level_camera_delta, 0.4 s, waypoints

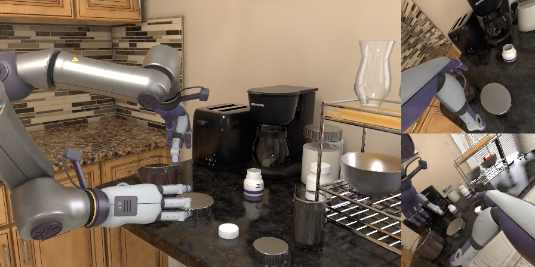R -102 300 735, 9 33 94, 100 -1 -9, 106, tips 17 -24 129, 30 127 130, 5 128 130, -19 128 126. L -52 266 919, 1 100 0, -9 0 -100, 106, tips 17 21 131, 29 -124 132, 5 -125 132, -19 -125 129. Camera 413, 0 23 97, 100 0 0

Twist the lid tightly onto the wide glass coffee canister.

R500500500t500500499i500500500m500501500r500500500 L530529486500500500500t500500500i500500500m500499500r500500500
